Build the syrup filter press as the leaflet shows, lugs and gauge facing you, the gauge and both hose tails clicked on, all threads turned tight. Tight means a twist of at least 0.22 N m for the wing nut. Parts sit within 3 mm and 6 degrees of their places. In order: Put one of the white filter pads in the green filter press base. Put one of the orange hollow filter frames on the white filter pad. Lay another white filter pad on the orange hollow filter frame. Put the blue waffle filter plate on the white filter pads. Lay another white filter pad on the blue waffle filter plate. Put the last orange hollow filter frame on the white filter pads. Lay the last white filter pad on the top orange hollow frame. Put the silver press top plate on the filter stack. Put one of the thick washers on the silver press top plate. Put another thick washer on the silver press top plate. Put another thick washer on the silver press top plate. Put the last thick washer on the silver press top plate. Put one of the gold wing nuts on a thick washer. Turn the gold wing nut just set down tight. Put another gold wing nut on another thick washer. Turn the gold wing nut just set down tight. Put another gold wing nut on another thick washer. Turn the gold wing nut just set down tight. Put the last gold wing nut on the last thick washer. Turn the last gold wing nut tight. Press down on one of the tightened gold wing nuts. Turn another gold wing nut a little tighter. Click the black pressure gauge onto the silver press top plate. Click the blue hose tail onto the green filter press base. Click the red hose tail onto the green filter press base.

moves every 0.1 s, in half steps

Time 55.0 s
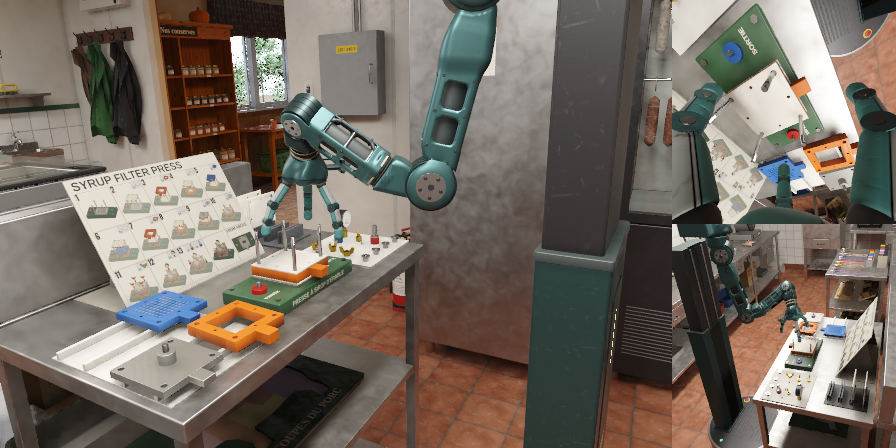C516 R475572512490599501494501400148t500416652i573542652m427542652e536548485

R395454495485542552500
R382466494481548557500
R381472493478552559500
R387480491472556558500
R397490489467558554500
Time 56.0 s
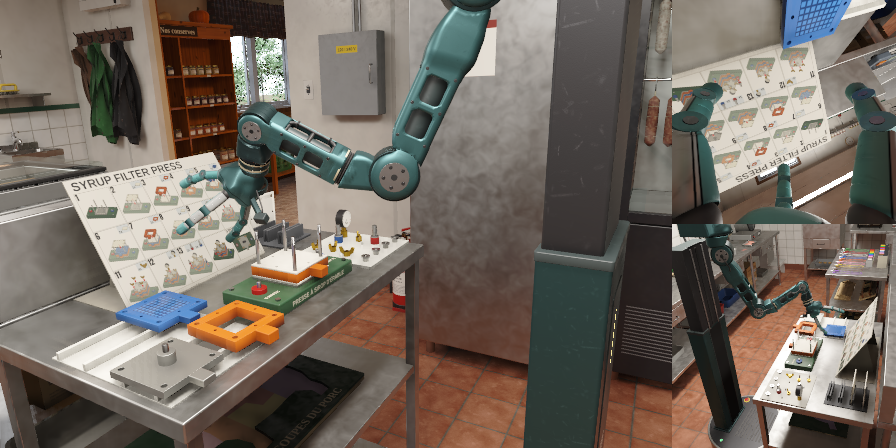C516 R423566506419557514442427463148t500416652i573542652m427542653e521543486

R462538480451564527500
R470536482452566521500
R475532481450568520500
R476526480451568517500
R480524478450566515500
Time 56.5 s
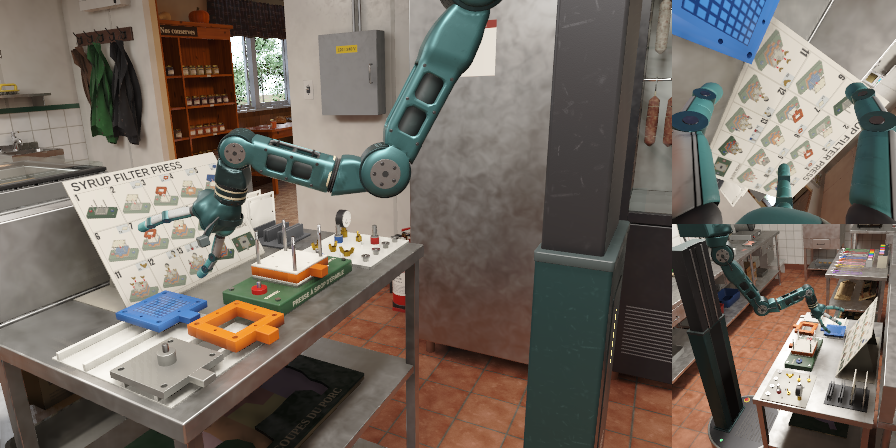C516 R415575502425553540458415532148t500416652i573542652m427542653e516541483

R481522476449566511500
R486522473448568509500
R489520474449568506500
R492522471449568504500
R496522469448568499500
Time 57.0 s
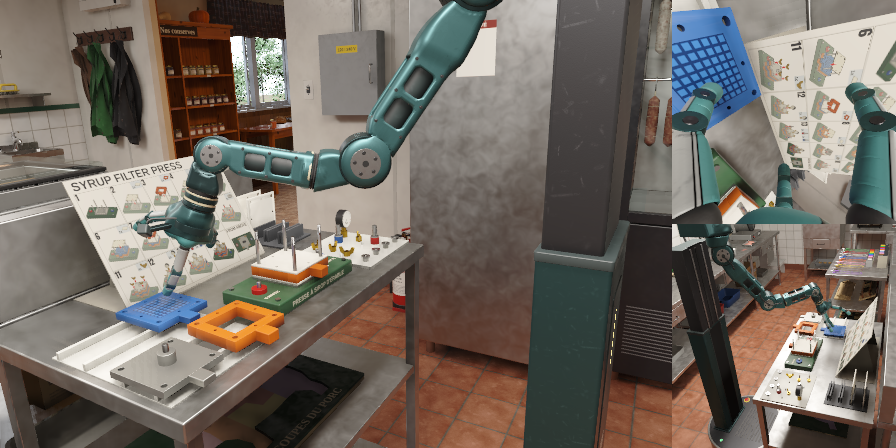C516 R412581495450569552501441580148t500416652i573542652m427542653e507535481

R500524468447566498500
R503522469449568496500
R503520469448568495500
R502516467448568492500
R502516467447568490500
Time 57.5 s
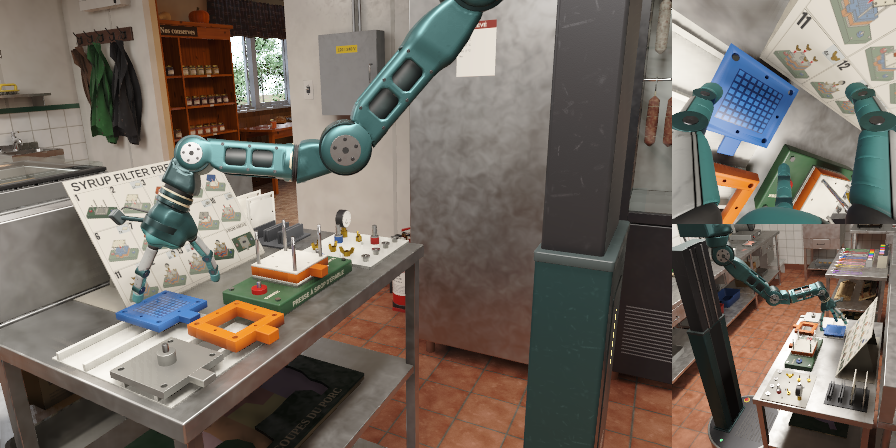C516 R413587486482592535553480582148t500416652i573542652m427542653e499529482

R500512468450564491500
R498508470452560490500
R496502473462550490500
R496500481474534494500
R498500490486518497500
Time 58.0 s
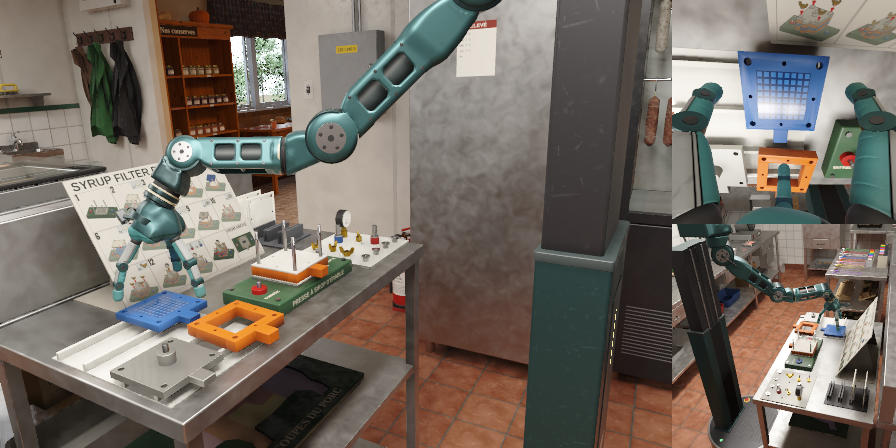C516 R412589477499600502586500552148t500416652i573542652m427542653e494525484

R501500497
hold
R503500501500500500500
hold
R500500500
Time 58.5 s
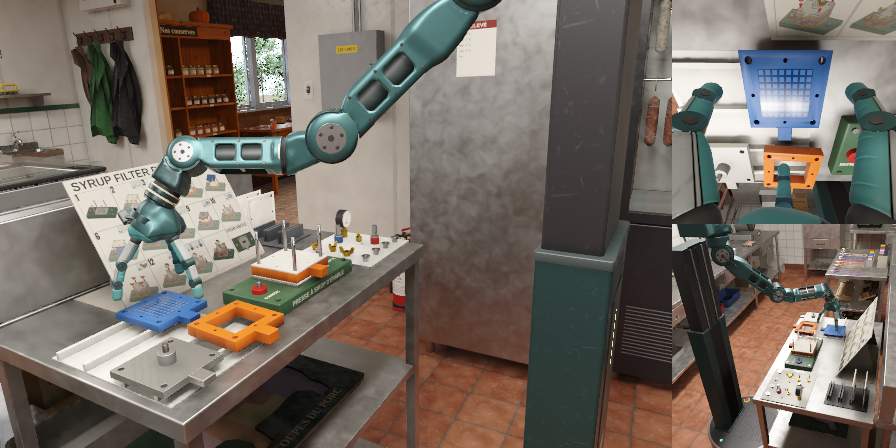C516 R413589477500600500587501549148t500416652i573542652m427542653e494525484

R498506501
R500518500e500516500
R500528500e500530500
R500526500e500532500
hold
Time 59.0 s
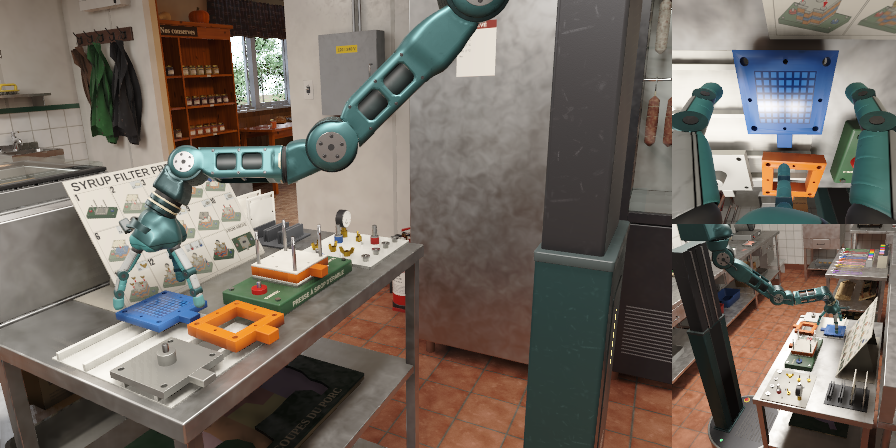C516 R413594477500600500587501549148t500416652i573542652m427542653e494529484

R500502500
hold
hold
hold
R503510501
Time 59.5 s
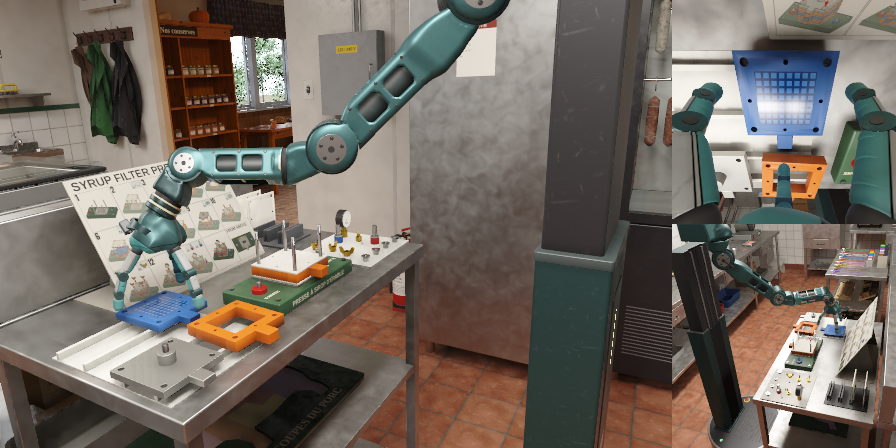C516 R413594477499600500587501549148t500416652i573542652m427542653e494530484

R503522501
R503532501
R500534500500502500500
R503528501
R500518500500500500500
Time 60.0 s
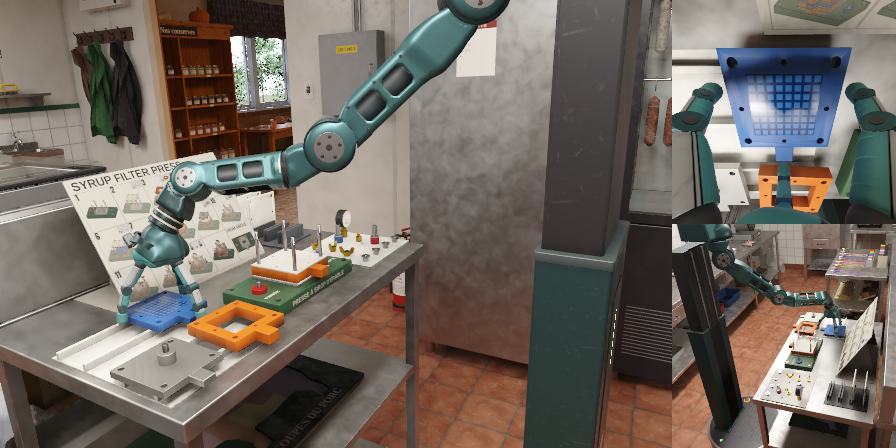C516 R413601477500600500588500548148t500416652i573542652m427542653e493529484

R500508500
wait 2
Rt500504500i497498500m503499500
Rt500506500i495497500m504497500
hold
Rt500504500i496498500m503498500
Rt500503500i496498500m504498500
Rt500503500i496498500
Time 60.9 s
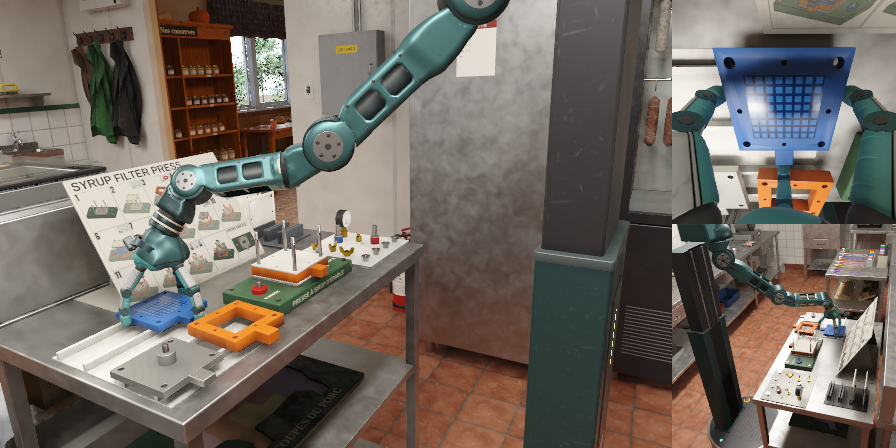C516 R413602477500600500587500548138t500423652i567539652m434538653e493528484

Rt500498500i501500500m503498499
Rm503498499
Rt500499501i498499501m499500500
Rt500513502i483490503m513492503
Rt500526503i467481502m529483502
Rt500535501i457475498m541476498
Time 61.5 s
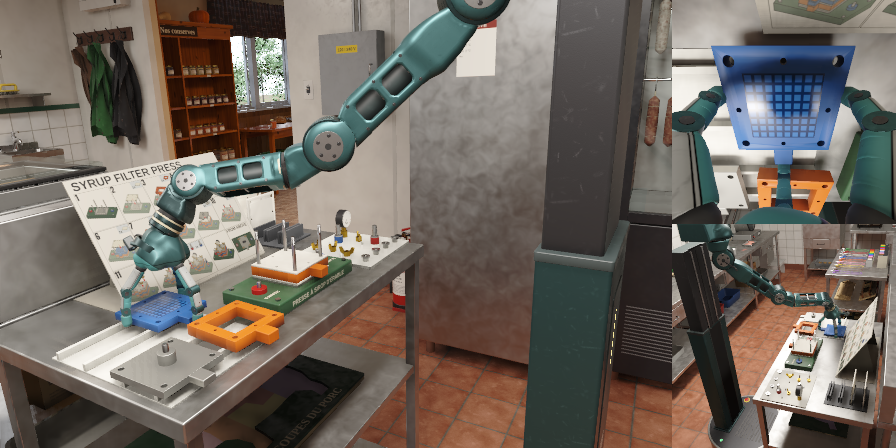C516 R413602477500600500587500548132t500424653i565537653m438536653e493528484

hold
Rm538478498
hold
Ri458475498
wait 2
R500490500e500492500
R500478500e500478500
R500470500e500470500
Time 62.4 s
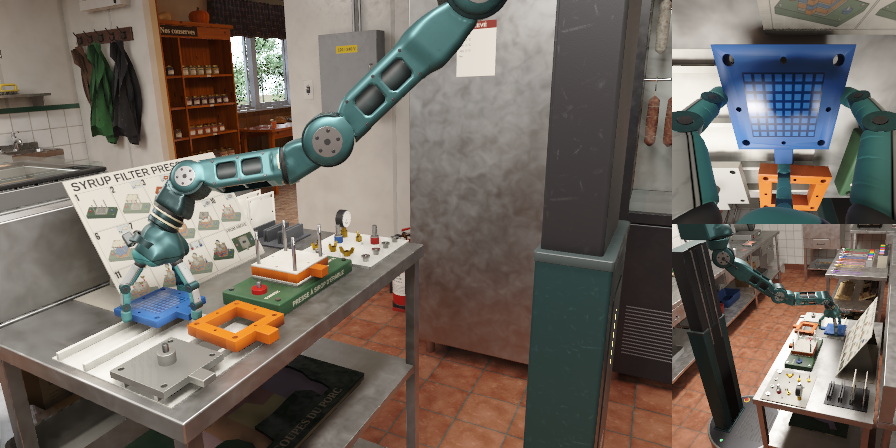C516 R413600477500600500587500548131t500424653i565537653m439535653e493526484

R500476500e500476500
hold
R500496500
hold
hold
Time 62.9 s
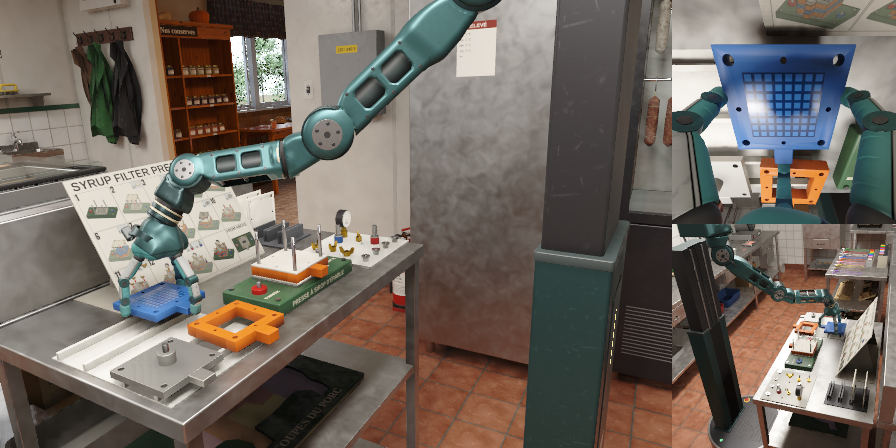C516 R413598477500600500587500548131t500424653i565537653m439535653e493523484

hold
R505488507
R507474517
R515452536498498504500
R528432551497496507500
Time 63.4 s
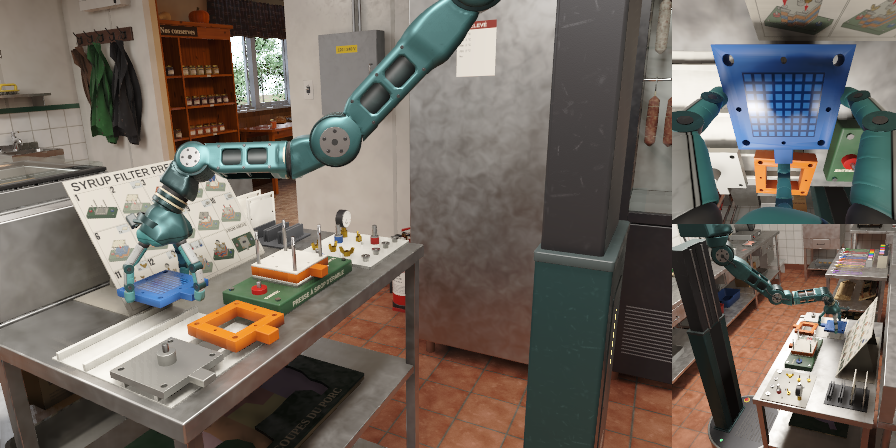C516 R415590482498600499587502549131t500424653i565537653m439535653e496527486

R544416567498496508500i458474498m537479498
R557410575501496509500i458474498
R570414576501494509500i458474498
R581424571503496508500i458474498
R595440563505498504500i458474498
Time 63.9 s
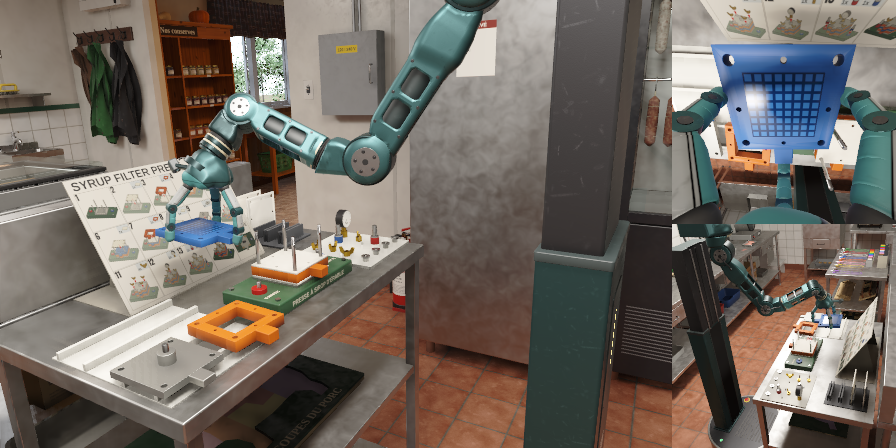C516 R432569501489599500585509553131t500424653i565537653m439535653e511537494

R606454555504498499500i458474498
R618474547504500495500i458474498
R622494542502504492500i458474498
R617514536499506488500i458474498m537479498
R607526531497506485500i458474498m537479498
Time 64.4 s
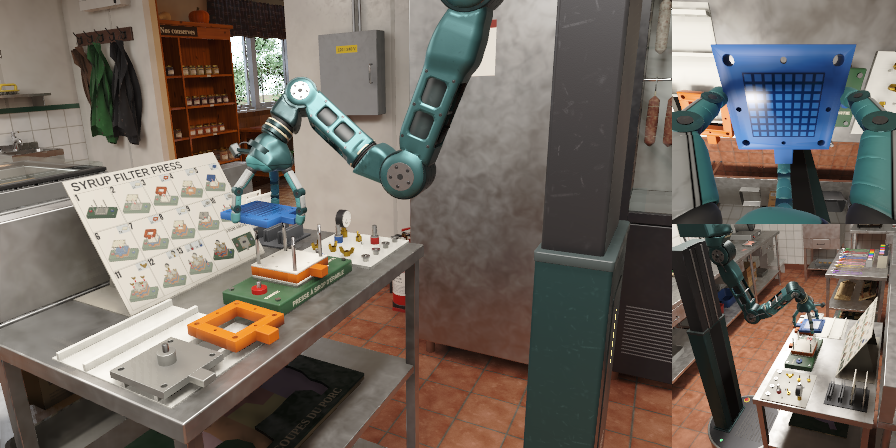C516 R463566512494600501586504551131t500424653i565537653m439535653e529545495

R581528522496504488500i458474498m537479498
R551522514497504492500i458474498m537479498
R523512506498502494500i458474498m537480498
Ri458474498m537480498
R500500500i458473498m537480498
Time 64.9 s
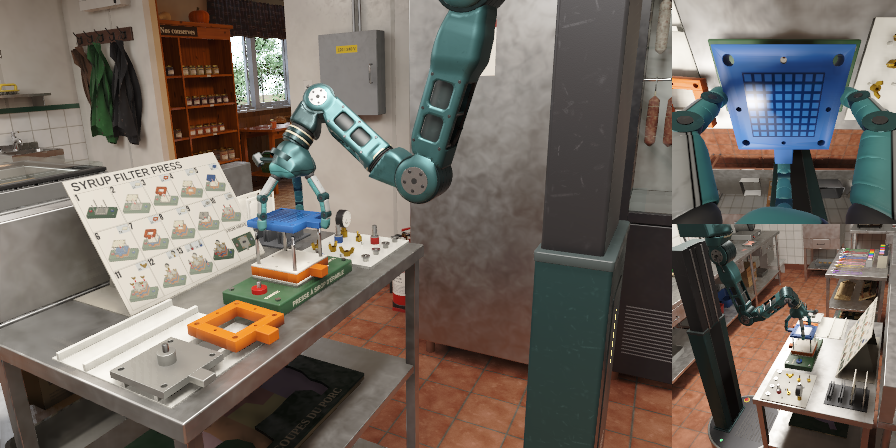C516 R472570514500600499587500549131t500424653i565537653m439535653e536547494

Ri458473498m537480498
Ri458473498m537480498
R500500500i458473498m537480498
R500504500i459473498m537480498
R500508500503502501500i459473498m537480498
R502514499i459473498m537480498
R502518499i459473498m537480498
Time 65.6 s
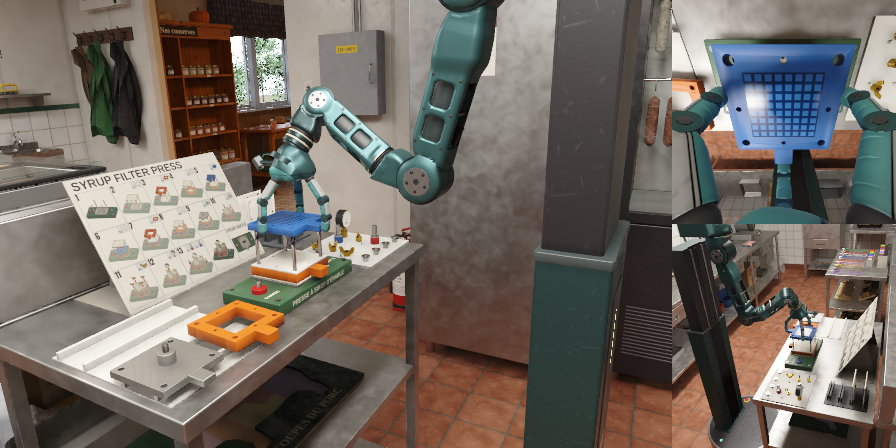C516 R473572514500600501588500548131t500424653i565537653m439535653e537547493

R500526500t501533501i459473498m537480498
R501536502t501533501i459473498m537480498
R501546502t501533501i459473498m537480498
R500552500t501533501i459473498m537480498
R500552500t501533501i459473498m537480498
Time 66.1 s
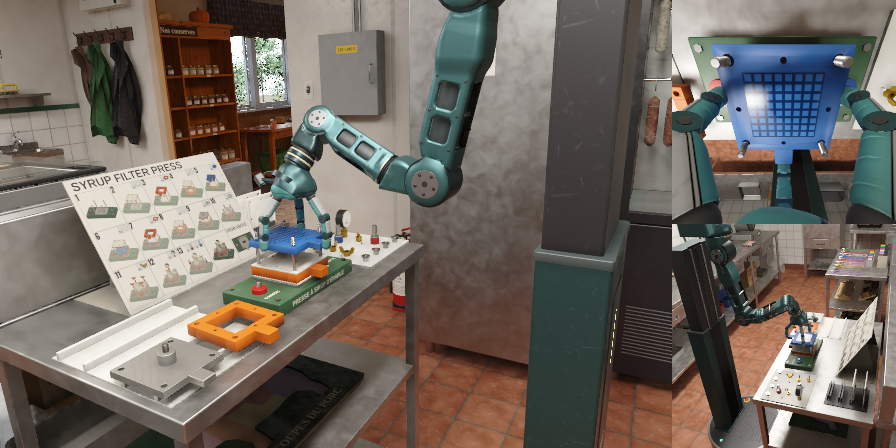C516 R473583515500600501588500548131t500424653i565537653m439535653e541548491

R502544499t501533501i459473498m537480498
R500532500t501533501i459473498m537480498
R500518500t501533501i459473498m537480498
R500508500t501533501i459472498m537480498
Rt501533501i459472498m537480498
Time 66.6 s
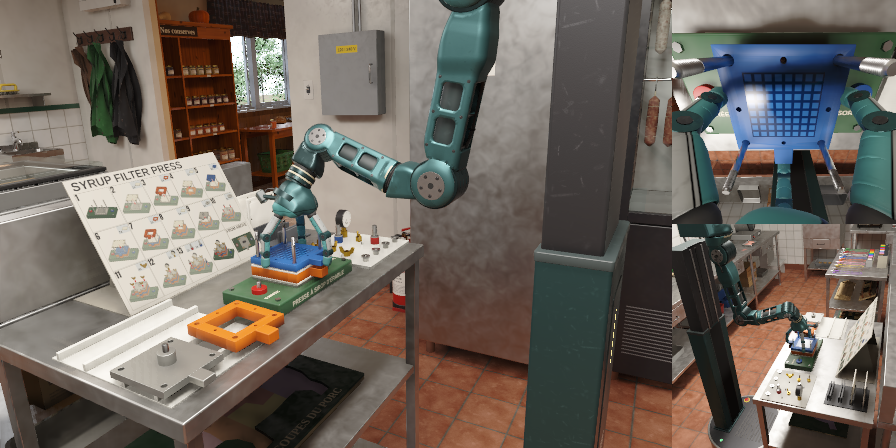C516 R473591514500600501588500548131t500424653i565537653m439535653e543549490

R500500500t501534501i459472498m537480498
Rt501534501i459472498m537480498
Rt501534501i459472498m537480498
Rt501525502i469479501m528485500
R500500500t500508501i489493502m510495501
Rt500499500i501500500m499500500
Rt500499500i501501500m499501500
R502500499t500499500i501501500m499501500
Rt500499500i501501500m498501500
R500500500t500495500i504503500m495503500
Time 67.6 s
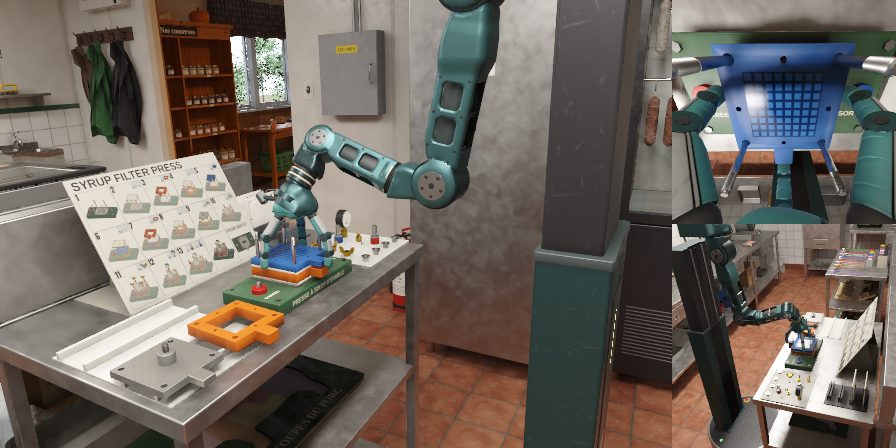C516 R473591514500600501588500548137t500421652i567539652m437537653e543549490

Rt500492500i507504500m491505500
Rt500495500i505503500
hold
R500498500t500501500
R500484500
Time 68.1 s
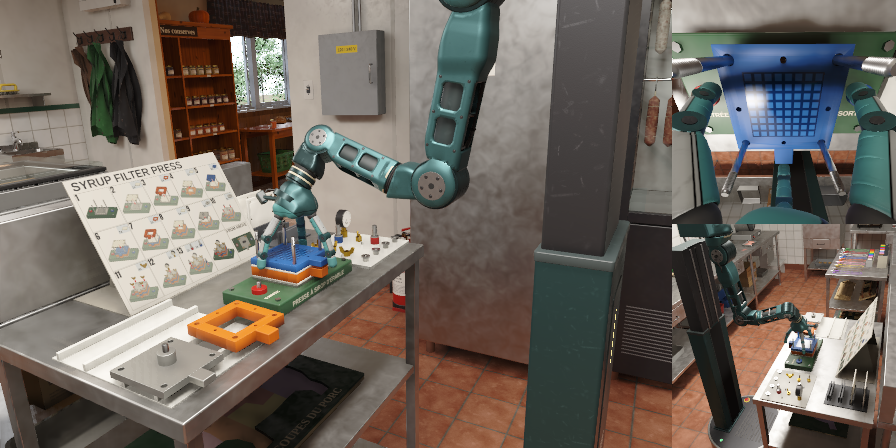C516 R473591514500600501588500548148t500415652i574543652m428542653e543549490

R500464500m499500499
R499436503500498500500
R498412508503498501500
R492404530512494506500
R484412555522488511500
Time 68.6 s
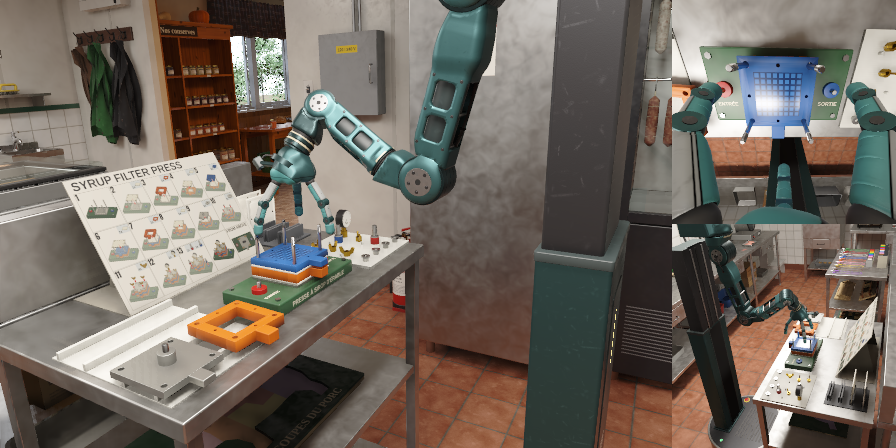C516 R471571519496600507586500551148t500415652i574542652m427542652e538548493

R476426585535480519500
R470440608547474526500
R468452622555470530500
R467460628557468533500
R465466629557466533500
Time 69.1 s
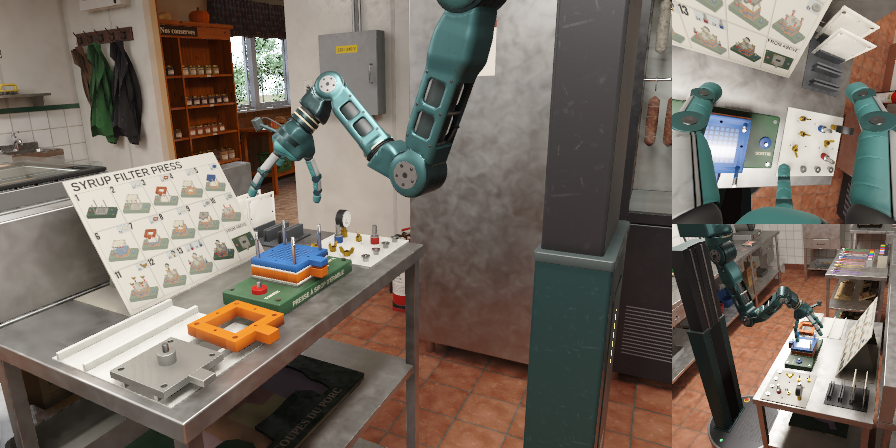C516 R462556550465583544571493570148t500415652i574542652m427542652e534546500

R465470629557466533500
R464472630558466535500
R465474632558466535500
R463474633560464534500
R463474633560466534500
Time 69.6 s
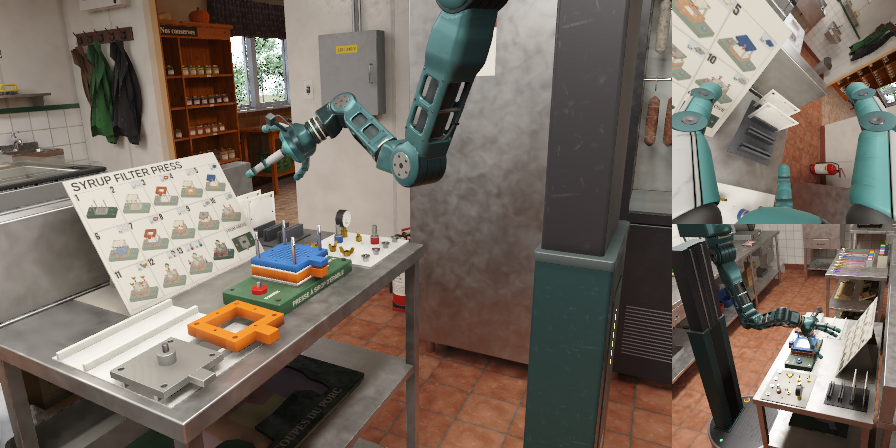C516 R452548585429538559552471581148t500415652i574542652m427542652e536543510

R465476622553470531500
R467480610548474527500
R472482590542480522500
R481484567533486516500
R489488540521492510500
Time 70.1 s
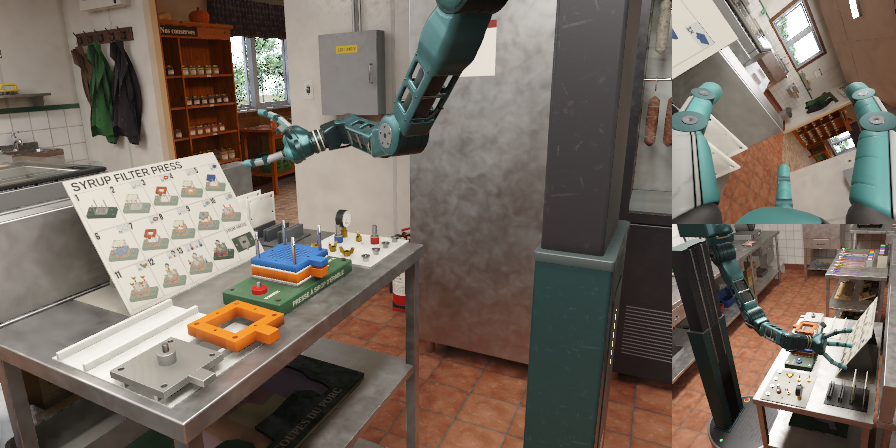C516 R445542609414500552545451575148t500415652i574542652m427542652e531531532

R494494516
hold
hold
hold
hold
Ri494497500
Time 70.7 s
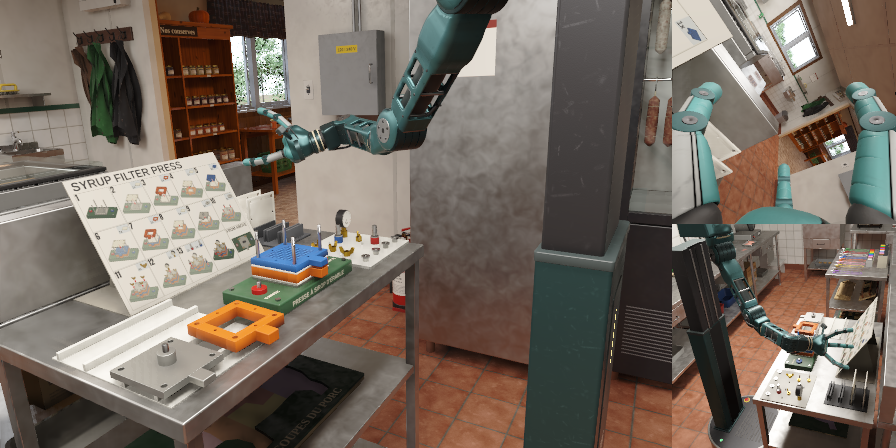C516 R444541610414499551545450574148t500415652i574542652m427542652e530528534

Ri486492503
Ri471483506
Rt500501501i471483504
Ri471483501
Ri473484497
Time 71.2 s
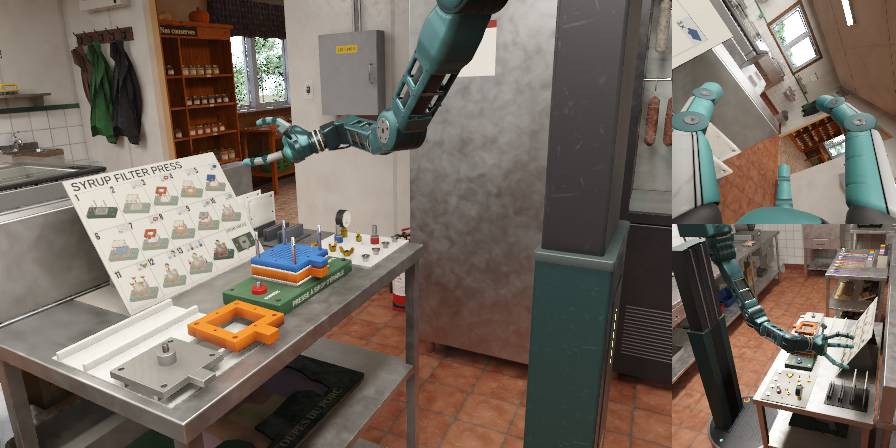C516 R444541610414499551545450574128t500416653i541524657m427542652e530528534

Ri479488495
hold
hold
hold
hold
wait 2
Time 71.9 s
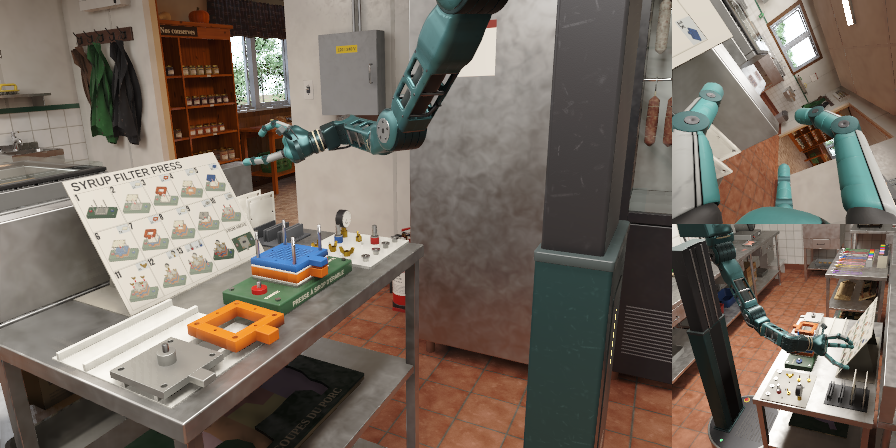C516 R444541610414499551545450574112t500416653i520512652m427542652e530528534

R500506500e500508500
R500520500e500520500
R500534500e500534500
R500544500e500542500
R500554500e500544500
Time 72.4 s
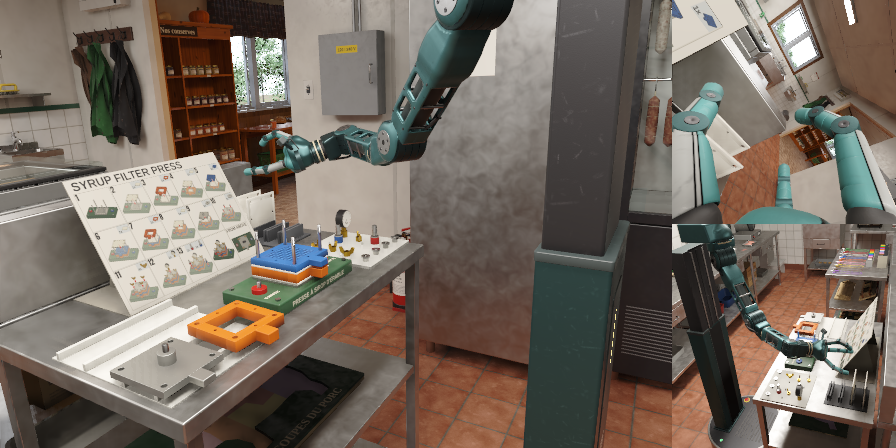C516 R444549610414499551545450574112t500416653i520512652m427542652e530534534

R500552500e500542500
R500546500e500542500
R500540500e500542500
R500540500e500542500
R500540500e500542500
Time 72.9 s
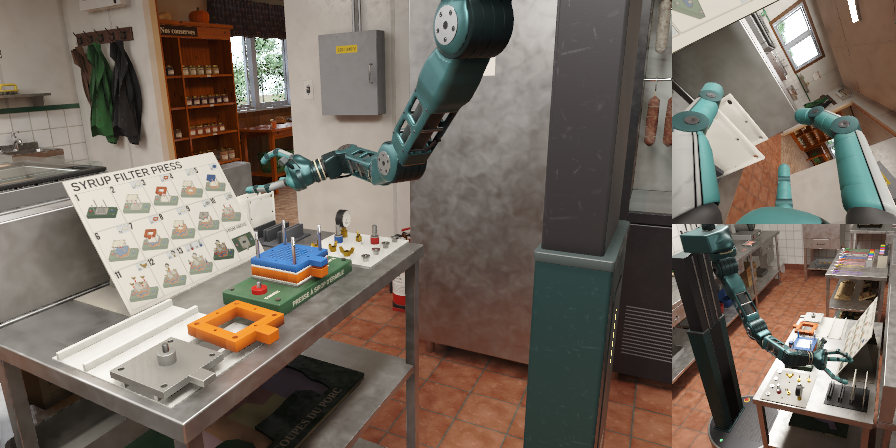C516 R444562610414499551545450574112t500416653i520512652m427542652e530546534

R500544500e500542500
R500542500e500544500
R500542500e500544500
R500542500e499544498
R500540500e499544498
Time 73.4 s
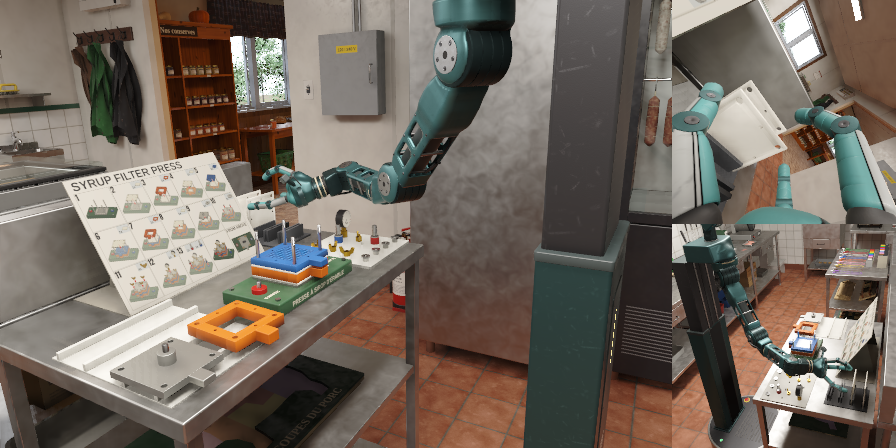C516 R444573610414499551545450574112t500416653i520512652m427542652e530557534

R500532500e501546497
R499520498e501532497
hold
R500498500
hold
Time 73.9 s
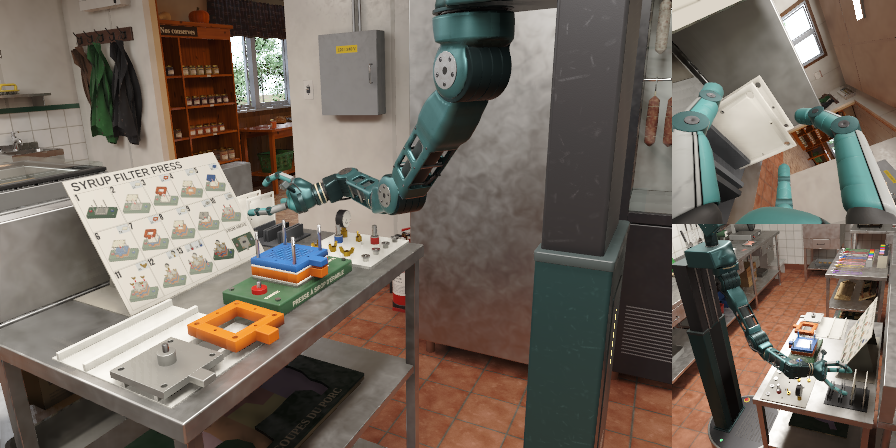C516 R444576610414499551545450574112t500416653i520512652m427542652e530564534

hold
hold
R495504503
R489508505
R484512509
R479514512
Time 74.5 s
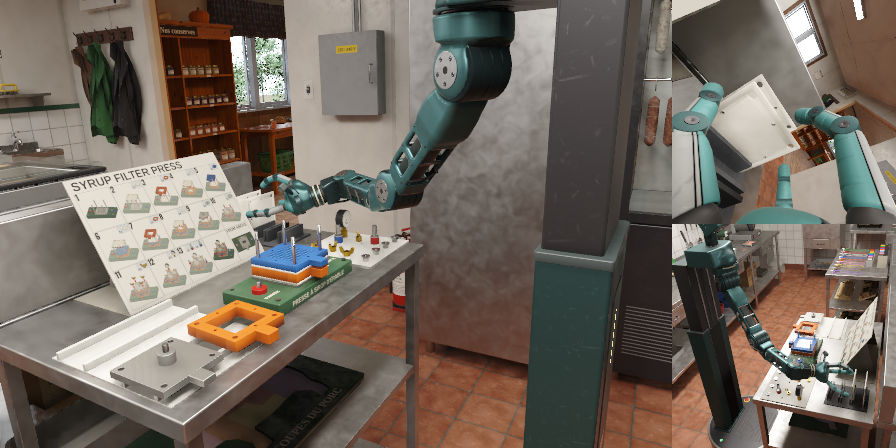C516 R442578611414499551545450574112t500416653i520512652m427542652e529561536

R481516511
R486516507
R492514503
R497508502
hold
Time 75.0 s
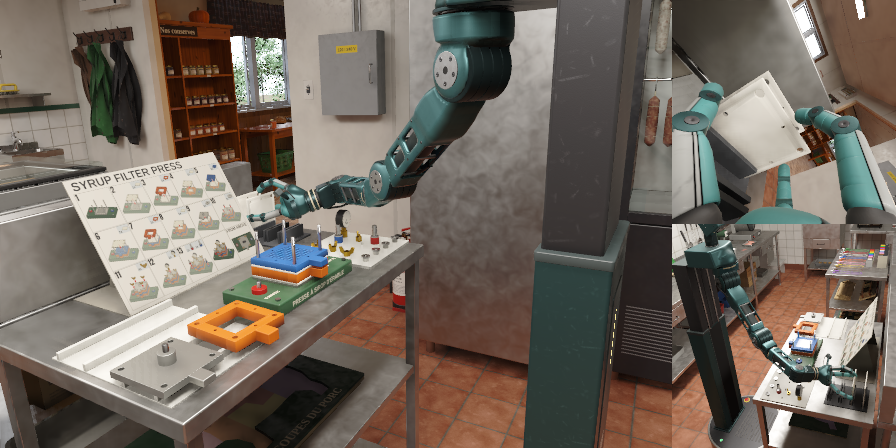C516 R439581613414499551545450574112t500416653i520512652m427542652e526557539

R500500500
hold
hold
Rt500512499i496498500m505497500
hold
Rt500511499i496498500m505497500
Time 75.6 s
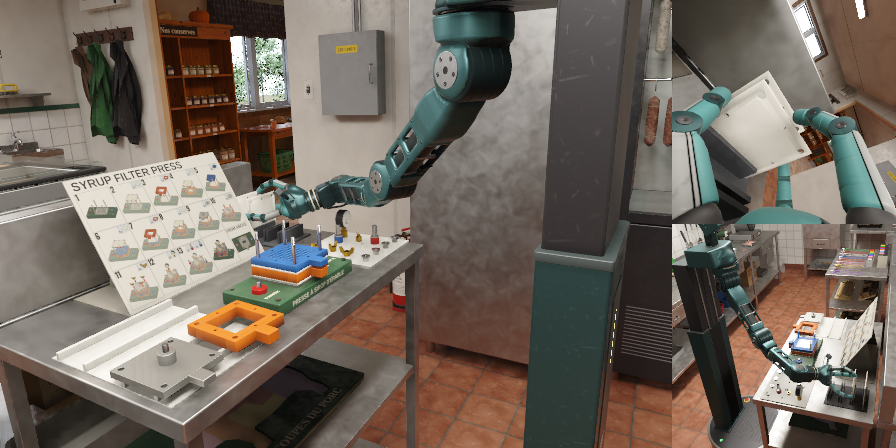C516 R439581613414499551545450574100t500426652i518510652m430540652e526557539

Rt500504500i496497500m501500500
Ri496497500
Ri496497500
Rt500513500i497498498m507496502
Rt500521500i489494493m517490504
Rt500527500i481489488m527484505
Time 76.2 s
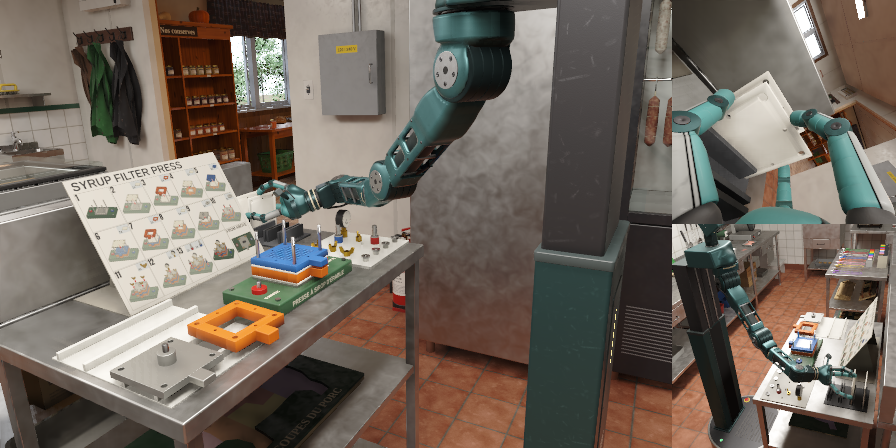C516 R439581613414499551545450574096t500430652i514508652m429541651e526557539

Rt500527500i479488486m533481504
Ri480489487
R501504502500500500500i481490488m531483504
Ri482491489
hold
Ri482491489
R501500502i482491489
R501490502i482492489e502488499
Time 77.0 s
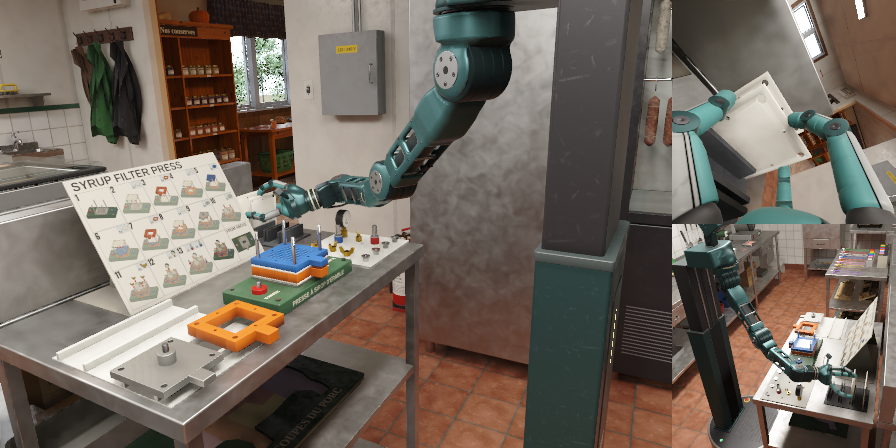C516 R439581613414499551545450574093t500431652i512507651m430541651e526557539

R500476500i482492489e500472500
R500460500i484494491e500460500
R502446499t500526500i488496494e501462497
R502448499i488497494m530483505e502462496
R499456498i488497494e501460497
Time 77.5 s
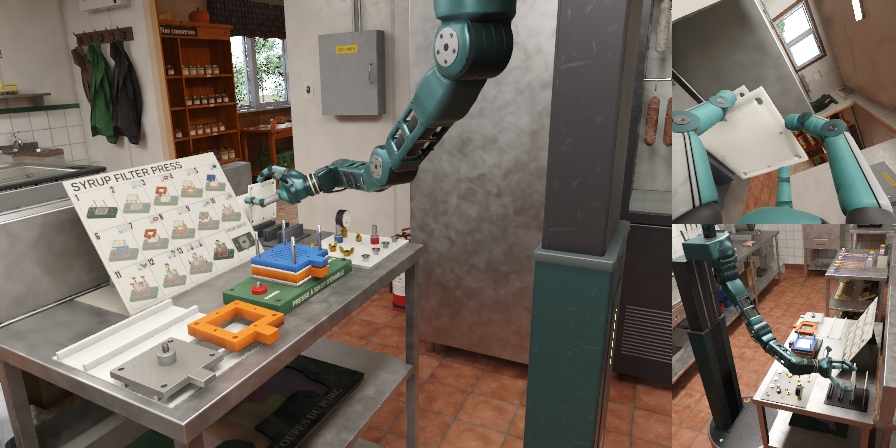C516 R439569613414499551545450574090t500431651i508505649m429541651e526548539

R499460498i488497494e500458500
R500456500t499526500i488498494m529482505e500458500
R500458500t499526500i488498494m529482505e500458500
R500462500t499526500i488498494m529482505e500458500
R499462498t499526500i488499494m529482504e500460500
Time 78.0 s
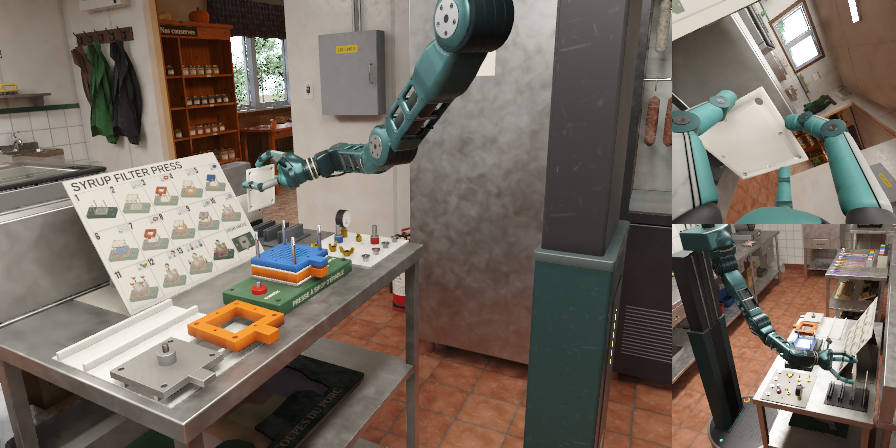C516 R439559613414499551545450574090t500432651i508505649m429541651e526537539

R500460500t499526500i488499494m529482504e500460500
R500458500t499525500i488499495m528482505e502460499
R500460500t499525500i488500495m528481505e500460500
R500462500t499525500i489500495m528481504e500460500
R500468500t499525500i489500495m528481505e500460500
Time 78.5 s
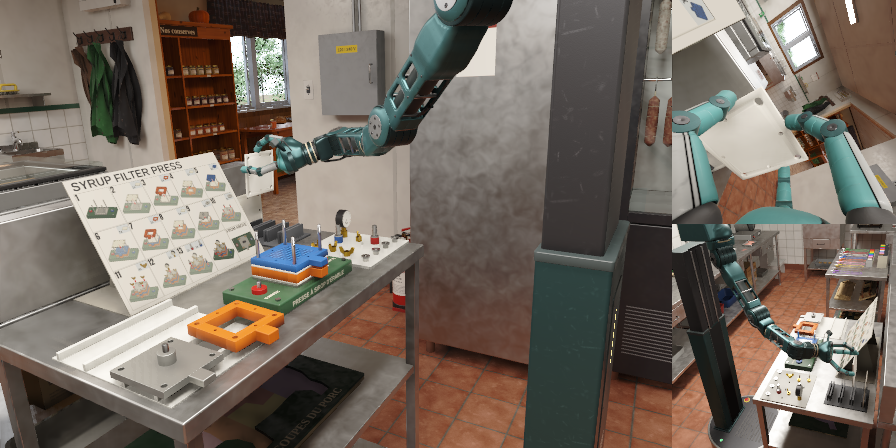C516 R439548613414499551545450574090t500432651i509505650m429541651e526527539

R500478500t499525500i489501495m528481504e499460503
Rt499525500i489501495m527481504e498478501
Rt499525500i489501496m527481505
R500500500t499525500i490502496m527481504
Rt499525500i490502496m527481504
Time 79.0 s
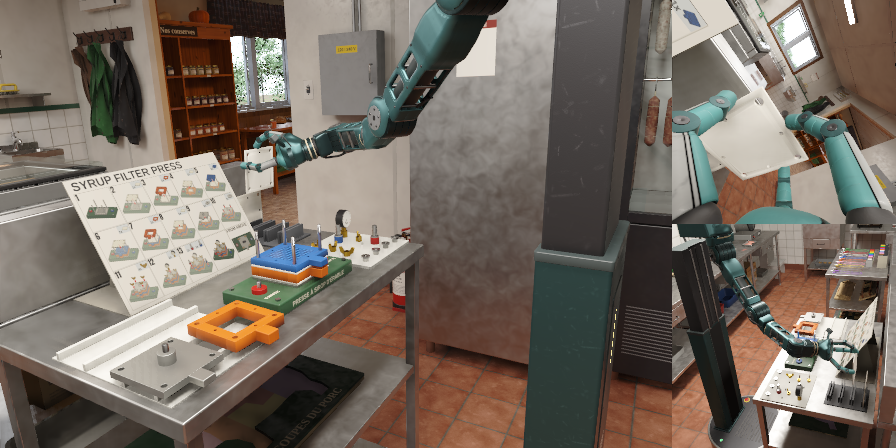C516 R439546613414499551545450574091t500432651i509505650m429541651e526522539

Rt499524500i490502496m527481504
R502500496503498498500t499524500i490502496m527481504
R507502485511492495500t499524500i490503497m527481505
R513506469524482488500t499524500i490503497m526481505
R522510448538470481500t499524500i490503497m526481505
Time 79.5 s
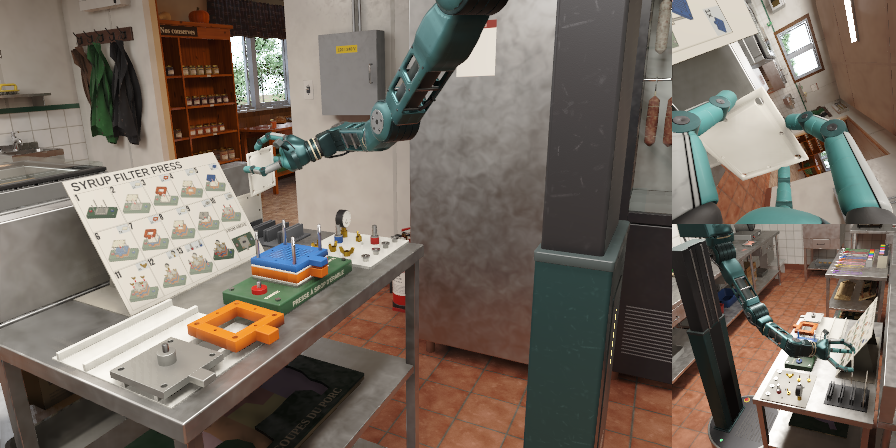C516 R441547608410498543535439571091t500432651i509505650m429541651e527524538

R529512433551460475500t499524500i490503496m526481504
R534516423558456472500t499524500i490503496m526481505
R533516418560452468500t499524500i490503496m526481505
R534516416560452468500t499524500i490503496m526481504
R533512418559452466500t499524500i490503496m526480504
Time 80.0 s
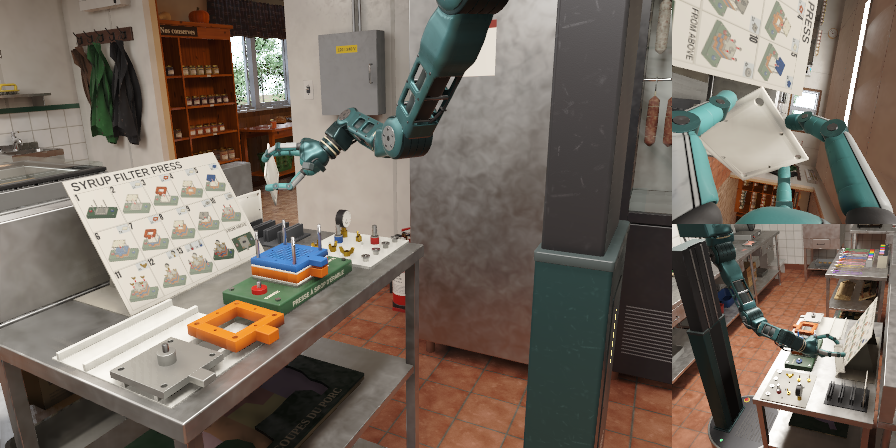C516 R450552586401512505490406534091t500432651i509505650m429541651e533532531

R531512415559452466500t499524500i490503497m526480505
R533510414559450466500t499524500i490503497m526480505
R533512411557450466500t499524500i490503497m525480505
R532512410557448466500t499524500i490503496m525480504
R531514411558448465500t499524500i490503496m525480504
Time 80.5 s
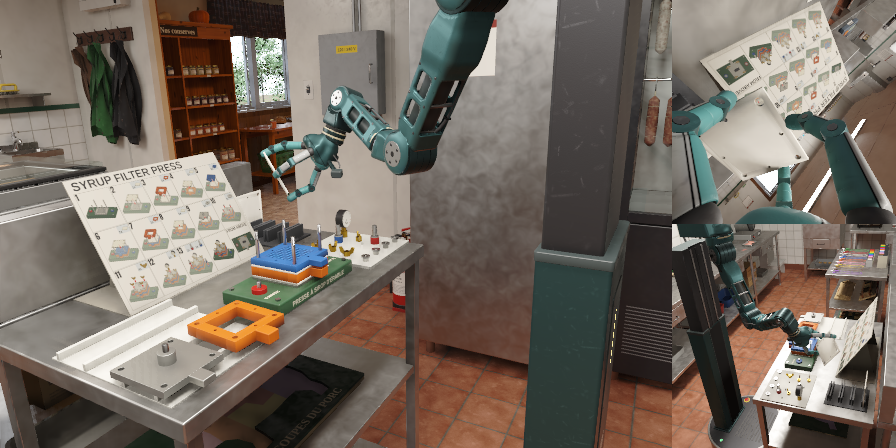C516 R459556563415548478459414471091t500432651i509505650m429541651e533539520

R531514411558448465500t499524500i490503496m525480504
R529514409557450463500t499524500i490503497m525480505
R529512409555450464500t499524500i490503497m525480505
R531514408554450462500t499524500i490503497m525480505
R533518407552448459500t499524500i490503497m525480505
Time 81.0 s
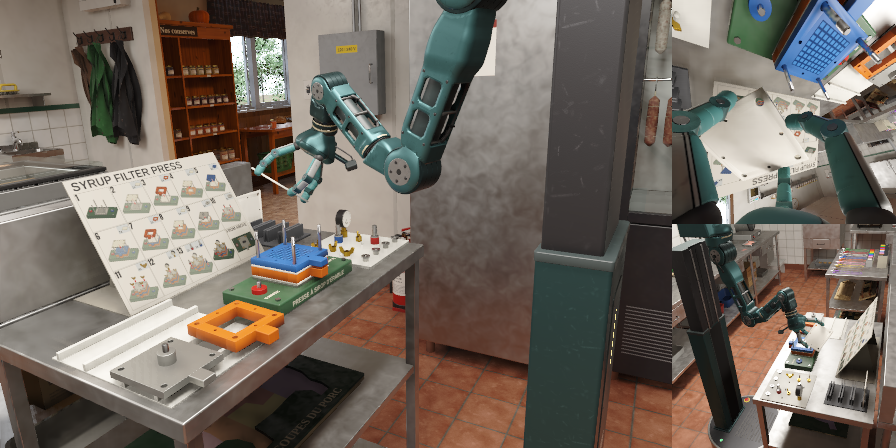C516 R469561539448584481463458417091t500432651i509505650m429541651e532545503

R534524401547448455500t499524500i490503496m525480505
R534532401541448454500t499524500i490503496m525480505
R534540401536450453500t499524500i490503496m525479505
R531538415528456456500t499524500i490503497m525479505
R524530437520468466500t499524500i490503497m524479505
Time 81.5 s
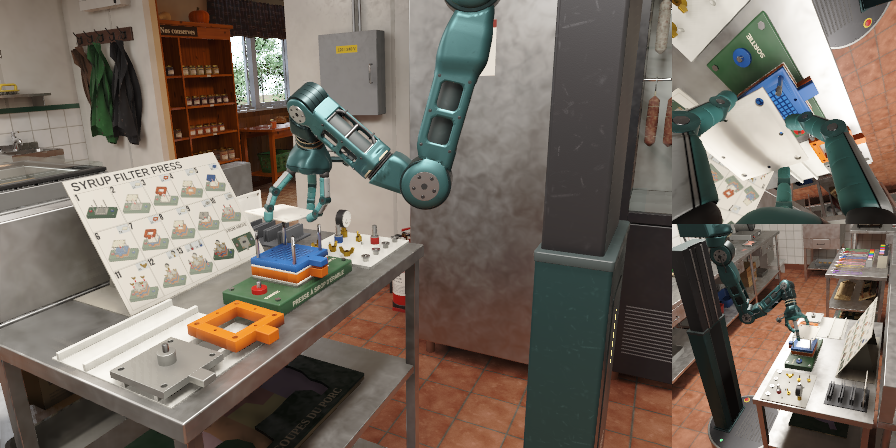C516 R478570515492600499495499400091t500432651i509505650m429541651e537548487

R517520461512480479500t499524500i490503497m524479505
R509510484503492491500t499524500i490503496m524479504
Rt499524500i490503496m524479504
R498500501t499524500i490503496m524479504
Rt499524500i490503497m524479505
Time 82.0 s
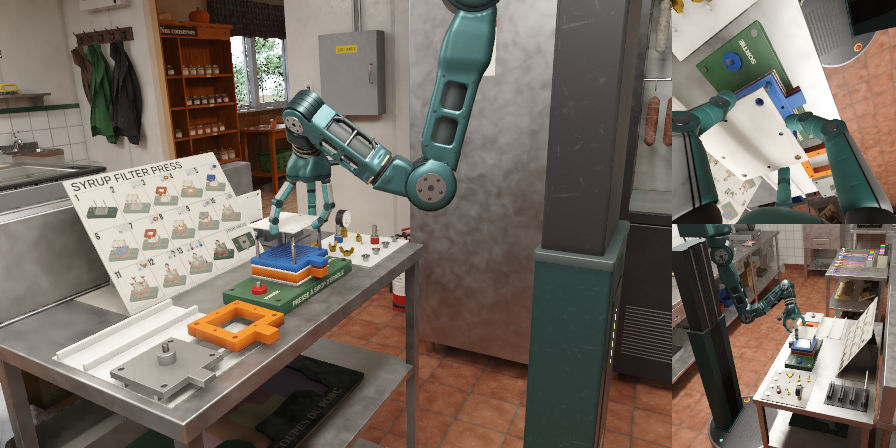C516 R480572512498600502501502400091t500432651i509505650m429541651e538548485

Rt499524500i490503497m524479505
Rt499524500i490503497m524479505
R500502500t499524500i490503497m524479505
R500506500t499524500i490503496m524479505
R500510500t499524500i490503496m524479505
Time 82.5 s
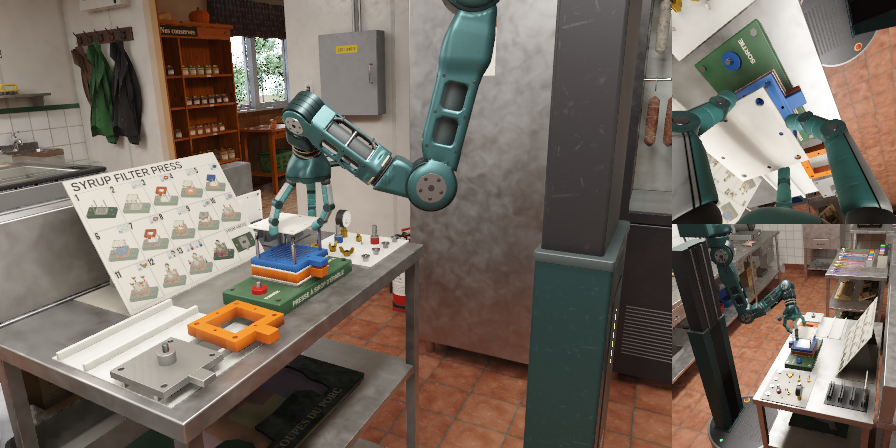C516 R480573512498600502501502400091t500432651i509505650m429541651e538548485

R500508500500498500500t499524500i490503496m524479505
R500506500t499524500i490504497m523479505
Rt499524500i490504497m523478505
Rt499524500i490504497m523478505
Rt499524500i490504497m523478505
Rt499524500i490504497m523478505
Rt499524500i490504497m523478505
R501502502t499524500i490504497m523478505
